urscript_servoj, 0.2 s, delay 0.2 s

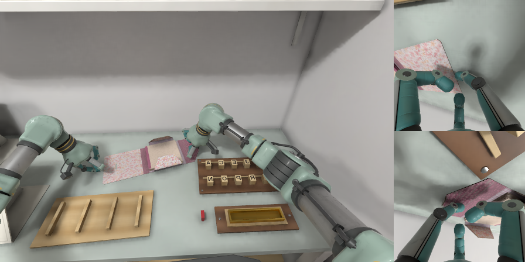R joints 66 11 -58 58 81 -84 -38, 696 -41 13, 34 29 -89, -21 95 22, 11, tips 0 3 144, 17 10 109, -16 10 109. L joints 56 38 -39 68 103 -110 -11, 613 322 12, 15 -28 -95, -45 84 -32, 11, tips 0 -2 146, 16 -10 108, -16 -10 108. Torso joints 338. Base. Camera 110 -8 565, 78 -8 -62, -10 -100 0
servoj([1.1445, 0.1921, -1.0195, 1.0154, 1.4091, -1.4705, -0.6585]) # right
rq_move(235) # right
set_thumb([0.000, 0.003, 0.144]) # right
set_index([0.017, 0.010, 0.109]) # right
set_middle([-0.016, 0.010, 0.109]) # right
servoj([0.9751, 0.6634, -0.6819, 1.1809, 1.8010, -1.9193, -0.1999]) # left
rq_move(236) # left
set_thumb([0.000, -0.002, 0.146]) # left
set_index([0.016, -0.010, 0.108]) # left
set_middle([-0.016, -0.010, 0.108]) # left
set_torso([0.338])
set_base([0.000, 0.000, 0.0000])

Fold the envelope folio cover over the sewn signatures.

servoj([1.1391, 0.1820, -1.0236, 0.9950, 1.4052, -1.4632, -0.6705]) # right
rq_move(228) # right
set_thumb([0.000, -0.009, 0.151]) # right
servoj([0.9829, 0.6440, -0.6913, 1.1772, 1.7915, -1.9174, -0.1846]) # left
rq_move(237) # left
set_thumb([0.000, 0.001, 0.147]) # left
set_middle([-0.017, -0.010, 0.108]) # left
set_base([0.000, 0.000, -0.0002])
